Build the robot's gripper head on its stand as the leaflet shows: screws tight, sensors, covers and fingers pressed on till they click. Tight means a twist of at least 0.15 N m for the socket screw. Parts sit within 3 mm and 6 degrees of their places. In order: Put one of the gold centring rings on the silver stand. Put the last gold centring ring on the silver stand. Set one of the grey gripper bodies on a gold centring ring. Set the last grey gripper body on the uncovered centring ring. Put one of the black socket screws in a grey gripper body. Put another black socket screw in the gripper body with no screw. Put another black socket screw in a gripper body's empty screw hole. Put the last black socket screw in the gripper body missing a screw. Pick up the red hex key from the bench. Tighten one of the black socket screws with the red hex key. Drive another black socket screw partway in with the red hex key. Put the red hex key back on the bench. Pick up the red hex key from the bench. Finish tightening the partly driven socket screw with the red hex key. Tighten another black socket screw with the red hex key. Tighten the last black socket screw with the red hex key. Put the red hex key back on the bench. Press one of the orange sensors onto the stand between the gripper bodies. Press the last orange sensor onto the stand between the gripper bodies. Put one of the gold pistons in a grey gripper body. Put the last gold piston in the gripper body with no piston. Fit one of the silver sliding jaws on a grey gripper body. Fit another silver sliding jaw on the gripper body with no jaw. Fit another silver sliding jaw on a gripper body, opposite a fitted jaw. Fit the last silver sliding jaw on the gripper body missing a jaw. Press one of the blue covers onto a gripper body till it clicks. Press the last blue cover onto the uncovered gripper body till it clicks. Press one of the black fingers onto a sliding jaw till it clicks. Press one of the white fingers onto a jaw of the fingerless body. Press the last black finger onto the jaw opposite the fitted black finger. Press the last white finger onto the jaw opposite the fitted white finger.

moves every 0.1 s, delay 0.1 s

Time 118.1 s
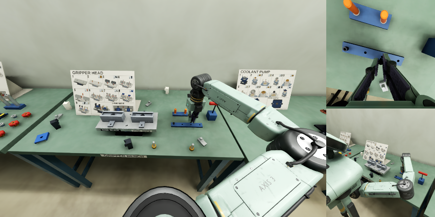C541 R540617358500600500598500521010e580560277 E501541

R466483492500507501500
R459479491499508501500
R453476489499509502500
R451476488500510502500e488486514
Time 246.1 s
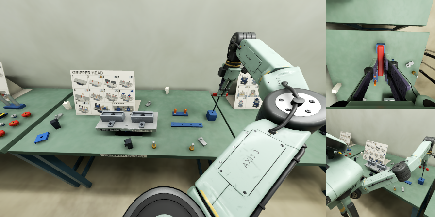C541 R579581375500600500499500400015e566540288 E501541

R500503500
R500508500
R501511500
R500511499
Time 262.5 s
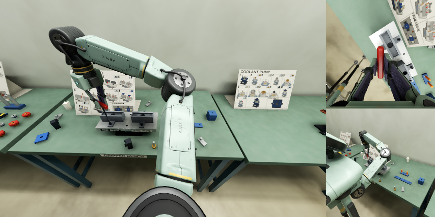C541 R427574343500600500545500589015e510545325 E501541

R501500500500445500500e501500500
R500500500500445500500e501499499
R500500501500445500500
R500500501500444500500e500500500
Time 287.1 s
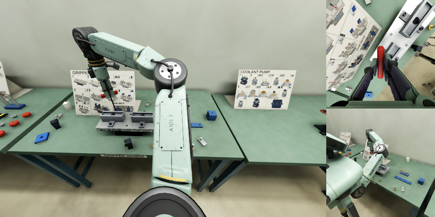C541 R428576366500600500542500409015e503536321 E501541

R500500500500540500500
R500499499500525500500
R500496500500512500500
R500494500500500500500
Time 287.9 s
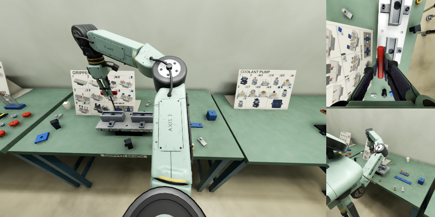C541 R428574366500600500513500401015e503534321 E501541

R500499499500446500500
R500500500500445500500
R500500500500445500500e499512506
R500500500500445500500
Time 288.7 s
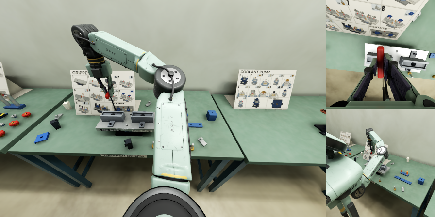C541 R428574366500600500598500520015e503541324 E501541

R500499499500445500500
R500500499500445499500
R500500500500444500500
R501500501500445500500
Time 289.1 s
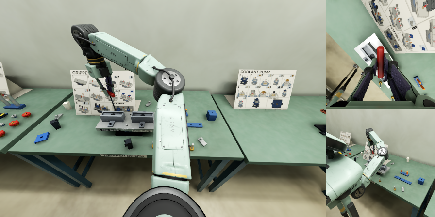C541 R428574366500600500542500591015e502545326 E501541

R501500501500445500500
R500500500500444499500e500497499
R500500500500445499500
R500499500500446500500
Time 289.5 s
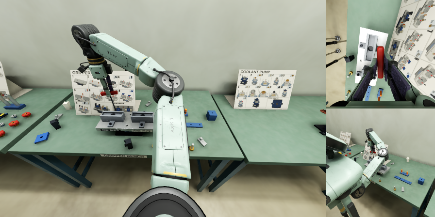C541 R428574366500600500463500593015e502545326 E501541

R500500500500444500500
R500500500500445500500e501496498
R500499500500444500500
R500498501500444500500
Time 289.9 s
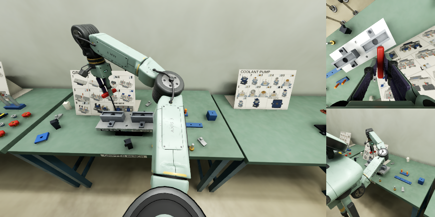C541 R428574366500600500411500545015e502546326 E501541

R500500500500445500500
R500501500500449500500
R500501500500468499500e500499500
R500503500500487499500e501495498
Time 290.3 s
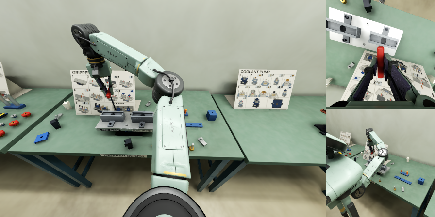C541 R428574366500600500405500468015e502547326 E501541

R500504500
R500505500e504496498
Re503495498
R500501500500500500500
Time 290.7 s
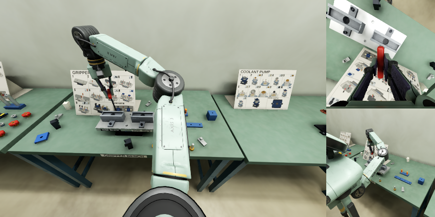C541 R428576366500600500409500457015e503545326 E501541

hold
hold
R500500500500522500500
R500500500500544500500
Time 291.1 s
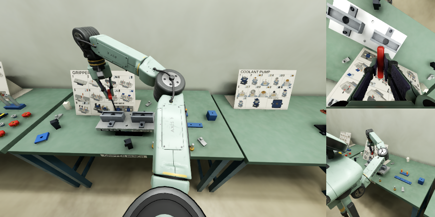C541 R428576366500600500408500461015e503545326 E501541

R501500500500552500500
R501500500500554500500
R500500499500553500500
R500500499500553500500
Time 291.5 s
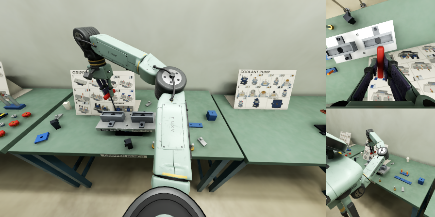C541 R428576366500600500412500547015e504542324 E501541

R500500499500553500500
R500500500499554500500
R500500500499555500500
R500500499500554500500
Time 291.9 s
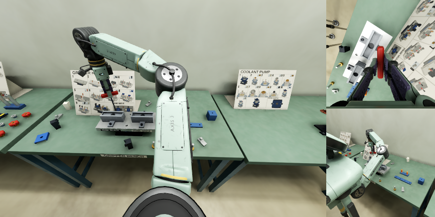C541 R428576366500600500462500592015e504539323 E501541

R500500499500554500500
R500500500499553500500e499499499
R500500500499554500500
R500500499500554500500e499501501
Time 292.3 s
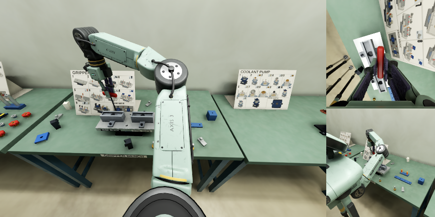C541 R428576366500600500539500592015e504536321 E501541

R500500499500555500500e500503502
R500500500499554500500
R500500500499554500500e498501501
R499500499500554500500
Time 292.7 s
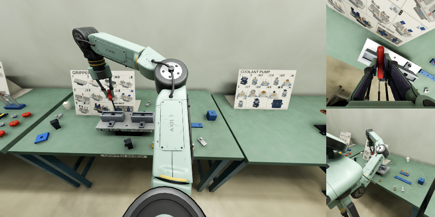C541 R428576366500600501597500525015e504536322 E501541

R500500500500553500500
R500500500499555501500e499503502
R500500500499554500500
R500500500499554500500e499501500
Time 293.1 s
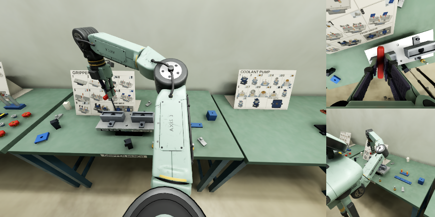C541 R428576366500600500586500449015e503536321 E501541

R500500500500554500500e500503502
R500500500500554500500
R500500500499555500500
R500500500500553500500
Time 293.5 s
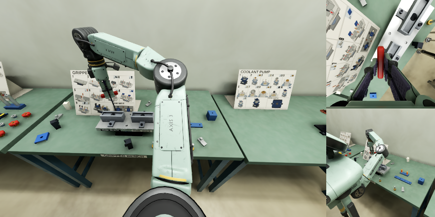C541 R428576366500600500533500406015e503536321 E501541

R500500500500540500500
R500499500500525500500
R500496500500512500500
R500493500500500500500
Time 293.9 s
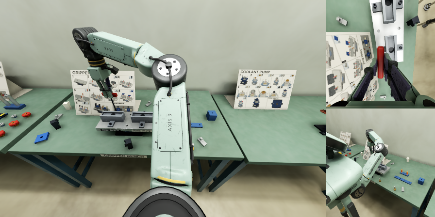C541 R428576366500600500482500402015e503532319 E501541

R500494500500478500500
R500498500500457500500
R500501500500447500500
R500500500500445500500
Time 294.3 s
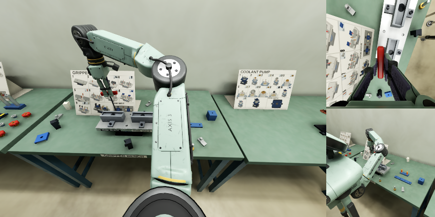C541 R428574366500600500533500406015e503534321 E501541

R500500499500445500500
R500500499500445500500
R500500500500444500500
R500500500500444500500
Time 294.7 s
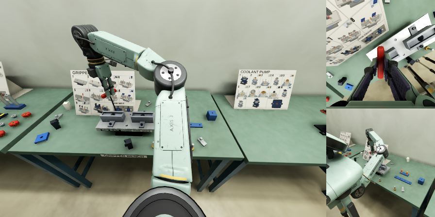C541 R428574366500600500592500461015e503539323 E501541

R500500500500446500500
R500500499500445500500
R500500499500446500500
R500500500500445500500
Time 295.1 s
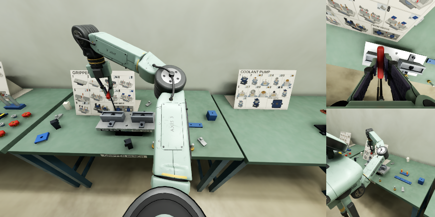C541 R428574366500600500595500530015e503541324 E501541

R500499500500444500500
R500499500500444500500
R500500500500445500500
R500500500500444500500
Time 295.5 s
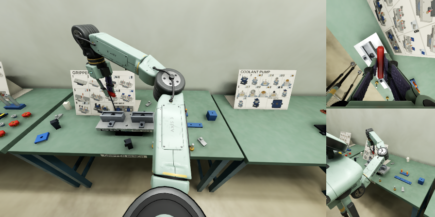C541 R428574366500600500534500594015e502545326 E501541

R501500500501444500500
R500500500500444500500
R500500501500445499500e500496498
R500500501500445500500
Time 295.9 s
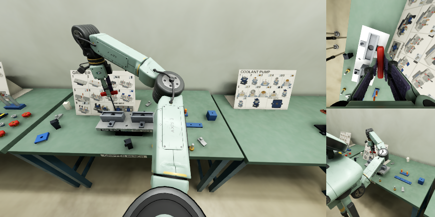C541 R428574366500600500463500593015e502547326 E501541

R501499500500445500500
R501500500500444500500
R499500500500444500500e500495498
R499499500500444500500
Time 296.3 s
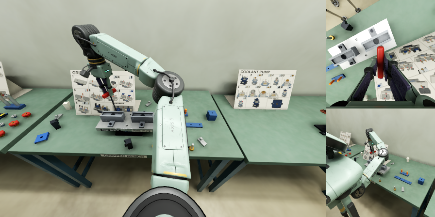C541 R428574366500600500407500536015e502547326 E501541

R500498500500445500500
R500500500500449500500
R500502501500468500500
R500503500
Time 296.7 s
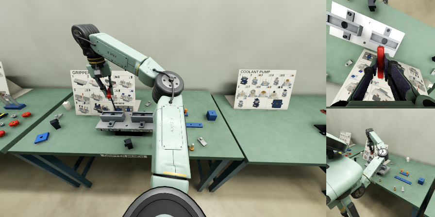C541 R428574366500600500408500461015e502547326 E501541

R500504500
R500505500
R500504500500500500500
hold
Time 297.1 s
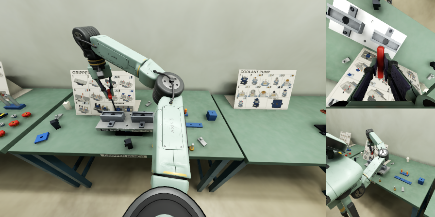C541 R428576366500600500409500458015e502548327 E501541

hold
hold
R500500500500521500500
R500500500500542500500
R500500500500550500500
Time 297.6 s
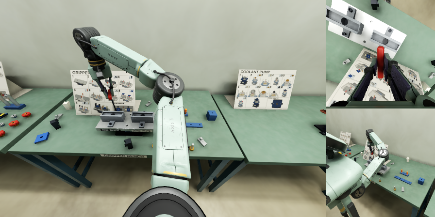C541 R428576366500600500405500469015e502548327 E501541

R500500500500552500500
R501500499500551500500
R501500499500551500500
R500500499500551500500
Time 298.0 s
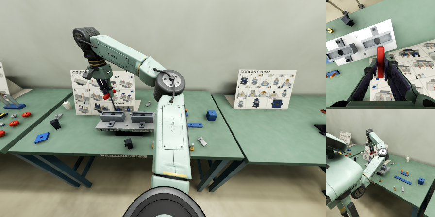C541 R428576366500600500410500543015e503545326 E501541

R500500500499552500500
R500500500499551500500
R500500499499552500500
R500500499500551499500
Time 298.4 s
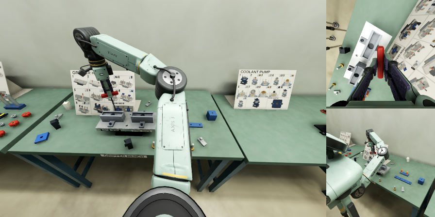C541 R428576366499600500473500596015e504541324 E501541

R500500499499552500500
R500500499499551500500
R500500499499552500500
R499500499499551500500
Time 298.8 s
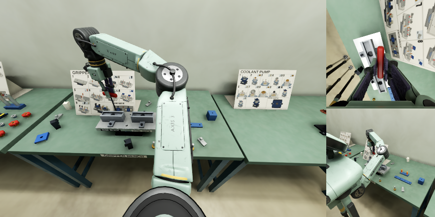C541 R428576366499600501539500592015e504538323 E501541

R499500500499552500500e498496498
R499500500499552500500
R500500500499552500500e499499500
R500500499500552500500e500505502
